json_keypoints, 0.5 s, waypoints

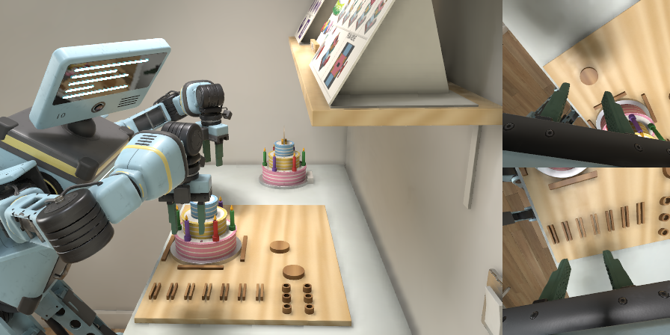R 426 -216 197, 1 0 -100, 100 0 1, 50. L 421 278 197, 1 0 -100, 71 -71 0, 50. Base. Camera 628 -1207 676, -5 95 -32, 100 5 -2
{"right": {"points": [425.0, -215.8, 316.6, 390.7, -215.9, 196.4, 460.8, -216.1, 196.8]}, "left": {"points": [420.0, 278.0, 316.9, 445.5, 253.5, 197.0, 395.9, 303.0, 196.8]}, "base": [0.0, 0.0, 0.000]}

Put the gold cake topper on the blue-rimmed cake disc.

{"done": true}
